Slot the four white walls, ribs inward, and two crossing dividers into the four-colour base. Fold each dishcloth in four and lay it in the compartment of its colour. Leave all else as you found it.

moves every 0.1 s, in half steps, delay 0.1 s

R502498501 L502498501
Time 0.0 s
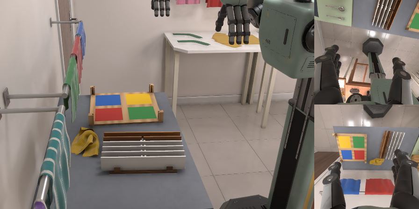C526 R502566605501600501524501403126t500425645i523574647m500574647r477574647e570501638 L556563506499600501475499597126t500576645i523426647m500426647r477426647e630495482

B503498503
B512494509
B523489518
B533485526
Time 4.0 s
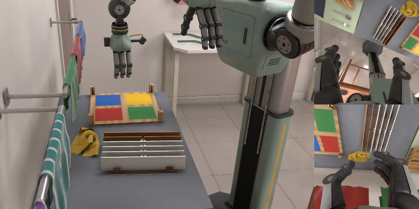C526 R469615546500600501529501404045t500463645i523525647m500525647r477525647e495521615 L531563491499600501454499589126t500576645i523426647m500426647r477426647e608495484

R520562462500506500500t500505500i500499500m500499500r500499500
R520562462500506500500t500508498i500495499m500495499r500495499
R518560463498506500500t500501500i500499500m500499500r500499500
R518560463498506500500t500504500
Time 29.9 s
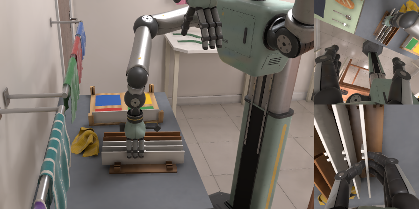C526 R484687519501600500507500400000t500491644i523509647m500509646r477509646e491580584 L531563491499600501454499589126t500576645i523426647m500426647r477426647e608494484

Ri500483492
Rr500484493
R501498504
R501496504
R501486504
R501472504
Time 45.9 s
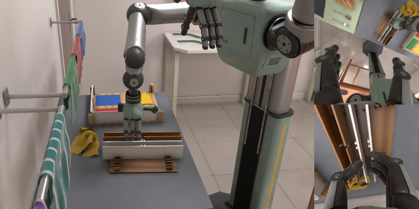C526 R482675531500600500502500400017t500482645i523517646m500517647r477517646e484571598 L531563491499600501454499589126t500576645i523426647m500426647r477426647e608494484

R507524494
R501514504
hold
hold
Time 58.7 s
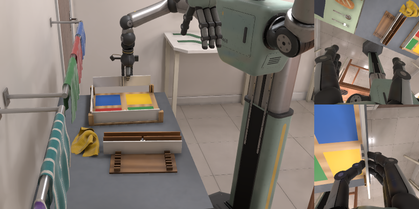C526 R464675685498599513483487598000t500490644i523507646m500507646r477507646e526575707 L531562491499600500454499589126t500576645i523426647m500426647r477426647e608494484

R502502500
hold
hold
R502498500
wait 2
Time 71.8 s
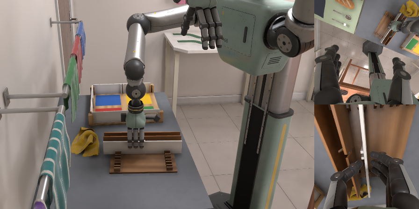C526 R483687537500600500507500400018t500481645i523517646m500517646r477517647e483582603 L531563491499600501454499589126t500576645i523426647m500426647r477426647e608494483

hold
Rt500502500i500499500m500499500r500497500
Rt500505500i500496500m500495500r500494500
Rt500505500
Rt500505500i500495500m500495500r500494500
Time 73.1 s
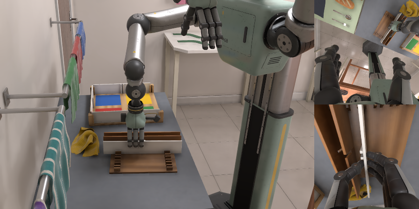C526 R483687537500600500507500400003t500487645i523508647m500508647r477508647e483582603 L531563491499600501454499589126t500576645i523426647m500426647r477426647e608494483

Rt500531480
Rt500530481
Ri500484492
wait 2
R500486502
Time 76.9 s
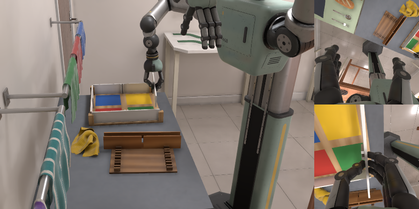C526 R502667639510599502599490510000t500490644i523508646m500508646r477507647e518572702 L531562492499600501454499589126t500576645i523426647m500426647r477426647e608494483

R517514510
R511508502
hold
hold
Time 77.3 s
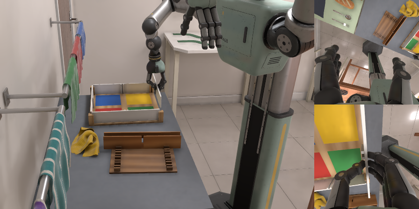C526 R505670643510599503598489516000t500490644i523508646m500508646r477507647e521574704 L531563491499600501454499589126t500576645i523426647m500426647r477426647e608494483

hold
hold
hold
R503498497
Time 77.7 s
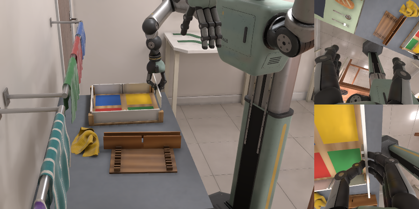C526 R505670643510599503598489515000t500490644i523508646m500508646r477507647e521574704 L531562491499600500454499589126t500576645i523426647m500426647r477426647e608494484

hold
R503498497
hold
R502498500
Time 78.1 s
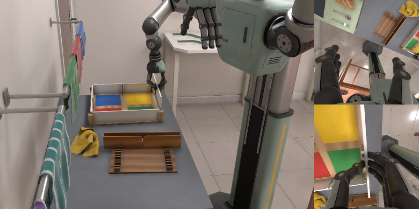C526 R505670643510599503598489515000t500490644i523508646m500508646r477507647e521574704 L531563491499600500454499589126t500576645i523426647m500426647r477426647e608494484

R502500500
R500504498498498500500
R500508498499498502500
R501510498499498502500
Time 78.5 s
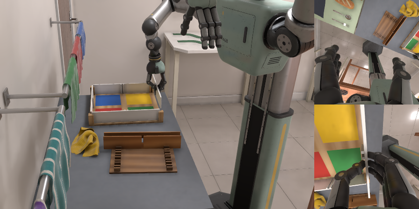C526 R505671643510599503598489516000t500490644i523508646m500508646r477507647e521574704 L531563491499600500454499589126t500576645i523426647m500426647r477426647e608494484

R501508498
R502504500
hold
hold
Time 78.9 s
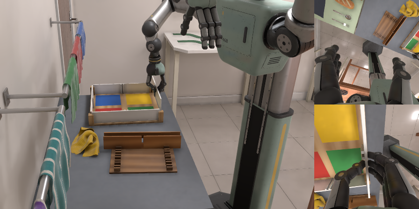C526 R505673643509600502598490517000t500490644i523508646m500508646r477507647e521574704 L531563491499600500454499589126t500576645i523426647m500426647r477426647e608494484

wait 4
R502500500
R502502500t500528483i500483492m500482490
R504502499
hold
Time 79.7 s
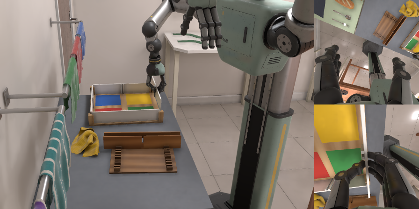C526 R505673643509600502598490517000t500490644i523508646m500507646r477507647e521574704 L531563491499600500454499589126t500576645i523426647m500426647r477426647e608494484

R501500498
R501502498
R502502500
hold
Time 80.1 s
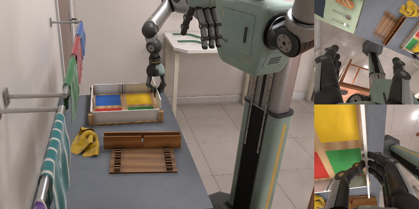C526 R505674642509600502598490517000t500490644i523508646m500507646r477507647e520574704 L531563491499600500454499589126t500576645i523426647m500426647r477426647e608494484

R504502499
R504504499
hold
R502500500
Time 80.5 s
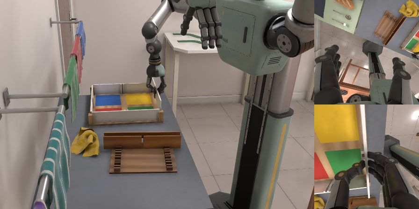C526 R505675643509600502598490517000t500490644i523508646m500507646r477507647e520574704 L531563491499600500454499589126t500576645i523426647m500426647r477426647e608494484

hold
hold
R504498499
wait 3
R502502500
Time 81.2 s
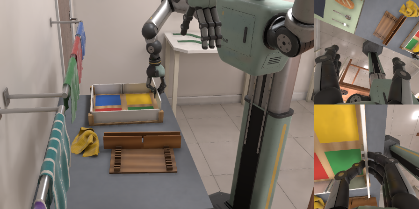C526 R505675643509600502598490517000t500490644i523508646m500507646r477507647e520574704 L531563491499600500454499589126t500576645i523426647m500426647r477426647e608494484

R502508500
R502510500
R502508500
R502508500500500502500
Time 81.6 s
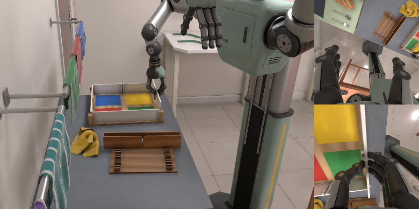C526 R505677643510600502598490517000t500490644i523508646m500507646r477507647e519574703 L531563491499600500454499589126t500576645i523426647m500426647r477426647e608494484

R502508500
R504508499
R504508499
R502508500
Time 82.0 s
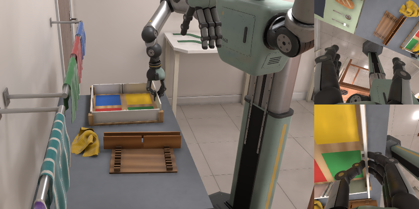C526 R505680643509600502598491517000t500490644i523508646m500507646r477507647e519574703 L531563491499600500454499589126t500576645i523426647m500426647r477426647e608494484

R502508500
R502510500
R502510500
R502508500
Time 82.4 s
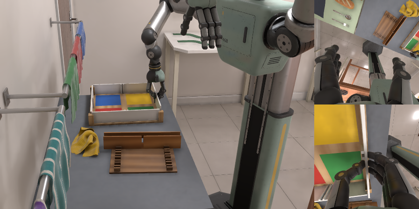C526 R505682643509600502598491517000t500490644i523508646m500507646r477507647e518574702 L531563491499600500454499589126t500576645i523426647m500426647r477426647e608494484

R502508500
R502506500
R502504500
R504504499
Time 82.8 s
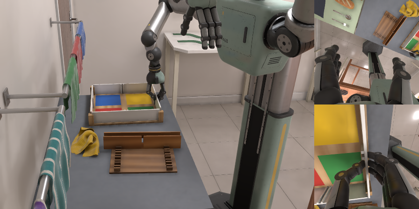C526 R505684643509600502598491517000t500490644i523508646m500507646r477507647e517575701 L531563491499600501454499589126t500576645i523426647m500426647r477426647e608494484

R504504499t500528484i500482491m500481490
hold
R502500500
R502502500
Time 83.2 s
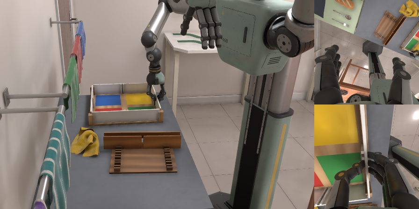C526 R505685643509600502598491517000t500490644i523508646m500507646r477507647e516575701 L531563491499600500454499589126t500576645i523426647m500426647r477426647e608494484

hold
R502500500
R502502500
hold
R502502500
hold
R502498500
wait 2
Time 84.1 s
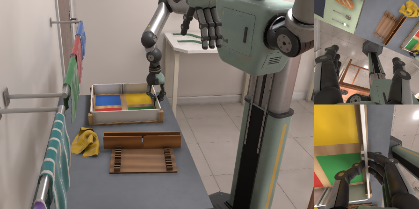C526 R505686643509600502598491517000t500490644i523508646m500507646r477507647e516575701 L531563491499600501454499589126t500576645i523426647m500426647r477426647e608494484

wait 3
Rt500524487i500485493m500484492r500484493
Rt500511495i500493497m500493497r500493497
Rt500499500i500501500m500501500r500501500
hold
hold
Rt500499500i500501500m500500499r500501500
Rt500498500i500502500m500502500r500502500
Rt500494500i500506500m500507500r500507500
Rt500492500i500507500m500508500r500508499
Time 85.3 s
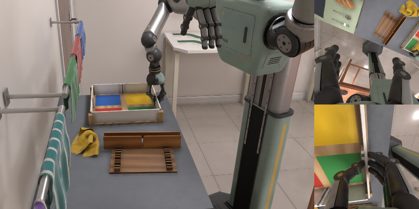C526 R505686643509600502598491517005t500487645i523510647m500510646r477510647e516575701 L531563491499600500454499589126t500576645i523426647m500426647r477426647e608494484

Rt500495500i500505500m500506500
Rt500498500r500503500
Rr500501500
hold
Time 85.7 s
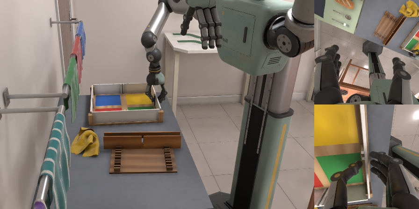C526 R505686643509600502598491517018t500481645i523517647m500517646r477517647e516575701 L531563491499600500454499589126t500576645i523426647m500426647r477426647e608494484

hold
R502486500
R504472499
R503456497
R502450489500504500500
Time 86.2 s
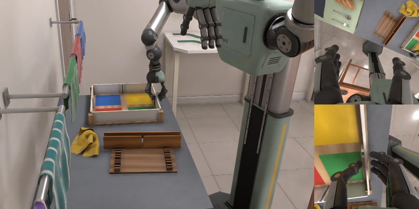C526 R505682643509600502598491517018t500481645i523517647m500517646r477517647e517575702 L531563491499600500454499589126t500576645i523426647m500426647r477426647e608494484

R494460466500516500500
R486474442502528500500
R481488430502534501500
R483496430502534501500
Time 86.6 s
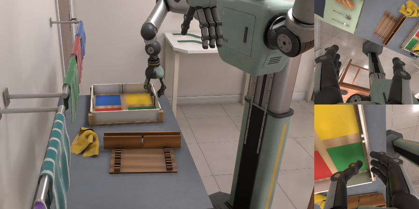C526 R503675636509600501599491505018t500481645i523517647m500517646r477517647e513573699 L531562492499600500454499589126t500576645i523426647m500426647r477426647e608494484

R486498431500532502500
R485498429500534502500
R484498432500536502500
R483498430500536502500
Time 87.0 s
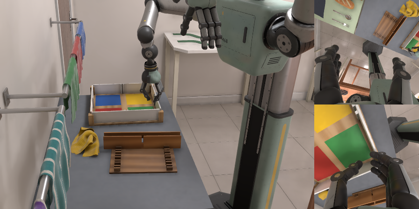C526 R499675618507600501597493476018t500481645i523517647m500517646r477517647e499572686 L531562491499600500454499589126t500576645i523426647m500426647r477426647e608494484

R483498430500534502500
R483498428500534502500
R483498430500534502500
R483498430500534502500e465498432
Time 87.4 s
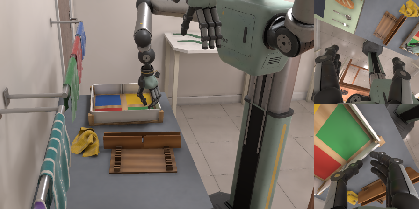C526 R495675605506600500589495454018t500481645i523517647m500517646r477517647e489572671 L531563491499600500454499589126t500576645i523426647m500426647r477426647e608494484

R486498431500534502500e470496433
R484496434500534502500
R484498432500534502500
R483498430500534502500
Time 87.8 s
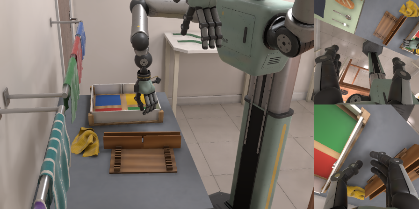C526 R491675588504600500572497431018t500481645i523517647m500517646r477517647e482572656 L531562491499600500454499589126t500576645i523426647m500426647r477426647e608494484

R483498430500534502500
R484498432500536502500
R484498432500534502500
R483498430500534502500
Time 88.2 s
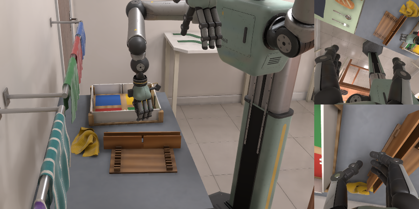C526 R487675574503600500554498416018t500481645i523517647m500517646r477517647e479574641 L531563491499600501454499589126t500576645i523426647m500426647r477426647e608494484

R483498430500536502500
R484498432500534502500e499502428
R484498432500534502500e502494430 Le494500499
R485500436500532502500e505496433
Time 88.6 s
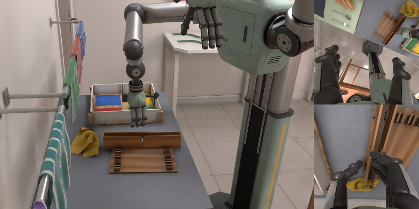C526 R483675559502600500529500404018t500481645i523517647m500517646r477517647e478575626 L531562491499600500454499589126t500576645i523426647m500426647r477426647e608494483

R487506447500526502500e506504441
R488510458499522502500e507510451
R494520477e506518472 Le495502503
R499522494500504502500
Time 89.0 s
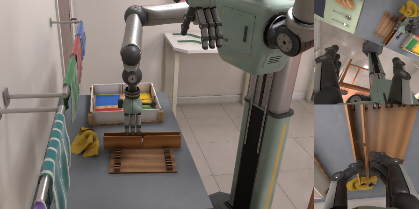C526 R480677546501600500508500400018t500481645i523517647m500517646r477517647e480575613 L531563491499600501454499589126t500576645i523426647m500426647r477426647e608494483

R500514502
R502502501498500500500
hold
hold
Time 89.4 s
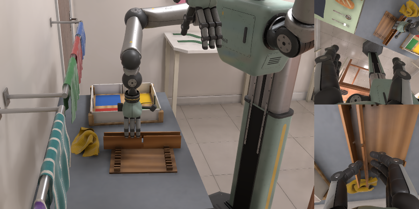C526 R480680545500600500507500400018t500481645i523517647m500517646r477517647e480578612 L531563491499600501454499589126t500576645i523426647m500426647r477426647e608494484

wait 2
R501500504
hold
R501498504
hold
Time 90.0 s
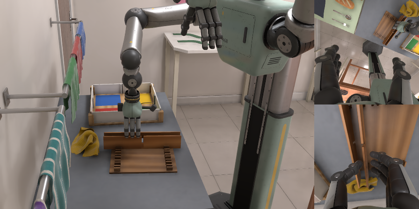C526 R480680545500600500507500400018t500481645i523517647m500517646r477517647e480578612 L531563491499600501454499589126t500576645i523426647m500426647r477426647e608494484

hold
hold
R501502504
R501504506
R501506506
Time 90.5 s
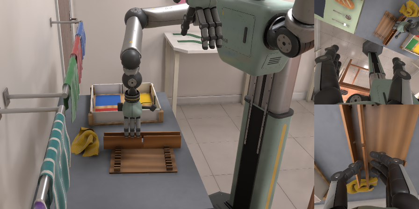C526 R479680546500600500507500400018t500481645i523517647m500517646r477517647e480578613 L531563491499600501454499589126t500576645i523426647m500426647r477426647e608494484

R501508504
R501510504
R502512501
R502514500
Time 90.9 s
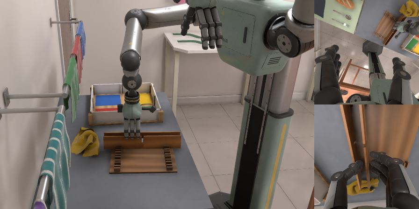C526 R479682547500600500507500400018t500481645i523517647m500517646r477517647e480579613 L531563491499600501454499589126t500576645i523426647m500426647r477426647e608494484

R502514501
R500512502
R500512502
R502510501
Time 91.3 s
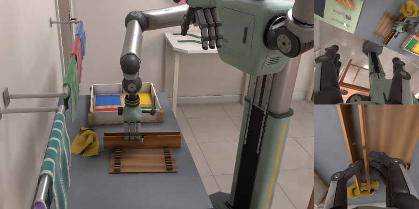C526 R479685546500600500507500400018t500481645i523517647m500517646r477517647e480581612 L531563491499600501454499589126t500576645i523426647m500426647r477426647e608494484

R502508501
hold
hold
Rt500502500i500498500m500499500r500498500
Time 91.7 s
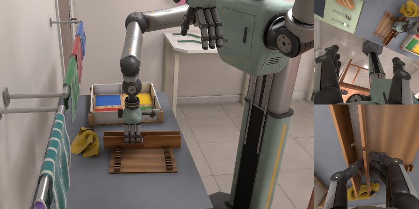C526 R479687546500600500507500400018t500481645i523517647m500517646r477517647e481582612 L531563491499600501454499589126t500576645i523426647m500426647r477426647e608494484

Rt500505500i500495500m500495500r500495500
hold
Rt500505500i500495500m500495500r500495500
Rt500505500i500495500m500495500r500495500
Rt500505500i500495500m500495500r500495500
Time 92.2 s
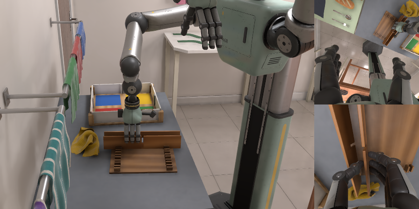C526 R479687546500600500507500400010t500486645i523512647m500513647r477512647e481582612 L531563491499600501454499589126t500576645i523426647m500426647r477426647e608494484

Rt500505500i500495500m500495500r500495500
Rt500500499i500499500m500495500r500499500
Rt500506497i500496498m500497498r500496498
Rt500519490i500490495m500492495r500490495
